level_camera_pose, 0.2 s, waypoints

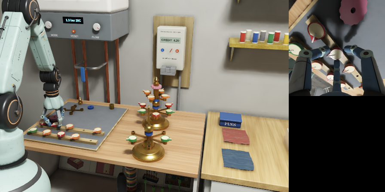R -435 637 1208, -1 100 0, 99 1 17, 44, tips 0 -30 146, 26 15 147, -26 15 147. Base. Camera 676, 0 38 93, 100 0 0
R391659552499600500599501517044t500500500i500500500m500500500 B500500500

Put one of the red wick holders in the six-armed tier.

R391660552499600500599501517044
